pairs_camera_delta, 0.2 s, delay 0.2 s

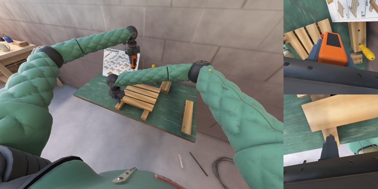R -183 55 761, 0 69 72, 92 28 -27, 0. L -71 -281 807, 1 69 72, 80 -43 41, 42. Base. Head 11 45. Camera 648, 0 -70 -72

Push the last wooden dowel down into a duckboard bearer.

R: position x=+2 y=+19 z=+17 rotation rx=+0.1 ry=+0.0 rz=+0.0 grip=+1 | L: position x=+0 y=-1 z=-2 grip=-10 | base forward=+0 left=+0 turn_left=+0.0 | head pan=-0.1 tilt=+0.0
